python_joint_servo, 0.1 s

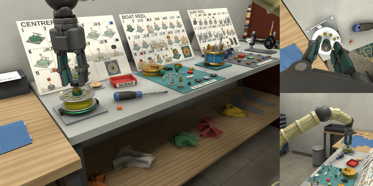R joints 124 14 45 71 134 73 128, 897 -59 111, 0 0 -100, -100 2 0, 39. Torso joints 413. Base. Camera 641 521 313, 10 -91 -39, -100 -9 -3
arm.servo_j([2.156, 0.238, 0.786, 1.244, 2.346, 1.271, 2.240])
arm.gripper.move(0.039)
torso.move(0.413)
base.move(0.000, 0.000, 0.000)

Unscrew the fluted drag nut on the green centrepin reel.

arm.servo_j([2.156, 0.238, 0.787, 1.243, 2.346, 1.272, 2.239])
arm.gripper.move(0.000)
base.move(0.000, 0.000, 0.001)
